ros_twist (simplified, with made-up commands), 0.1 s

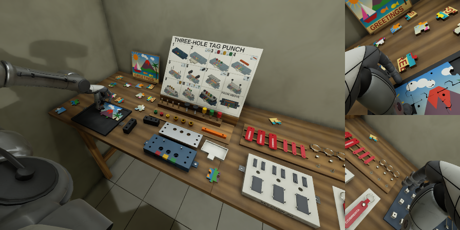R 479 -427 1049, 0 0 -100, 99 14 0, 104, tips 9 -10 133, 25 112 135, 7 113 135, -11 113 131. L 549 672 859, 2 -9 -100, -100 -7 -1, 25, tips 15 -22 123, 17 -79 124, 7 -47 77, -11 -44 68. Base. Head 28 42. Camera 128 40 1383, 66 35 -67, 47 -88 0

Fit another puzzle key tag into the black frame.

right_twist: {linear: {x: 0.000, y: 0.000, z: 0.000}, angular: {x: 0.00, y: 0.00, z: 0.00}}
right_gripper: {position: 0.104}
right_thumb: {thumb_x: 0.000, thumb_y: 0.000, thumb_z: 0.000}
right_index: {index_x: 0.000, index_y: 0.000, index_z: 0.000}
right_middle: {middle_x: 0.000, middle_y: 0.000, middle_z: 0.000}
right_ring: {ring_x: 0.000, ring_y: 0.000, ring_z: 0.000}
left_twist: {linear: {x: 0.000, y: 0.000, z: 0.049}, angular: {x: 0.00, y: 0.00, z: 0.00}}
left_gripper: {position: 0.026}
left_thumb: {thumb_x: -0.002, thumb_y: 0.013, thumb_z: 0.000}
left_index: {index_x: 0.001, index_y: -0.015, index_z: 0.001}
left_middle: {middle_x: 0.000, middle_y: 0.000, middle_z: 0.000}
left_ring: {ring_x: 0.000, ring_y: 0.000, ring_z: 0.000}
cmd_vel: {linear: {x: 0.000, y: 0.000}, angular: {z: 0.00}}
head: {pan: 0.00, tilt: 0.00}
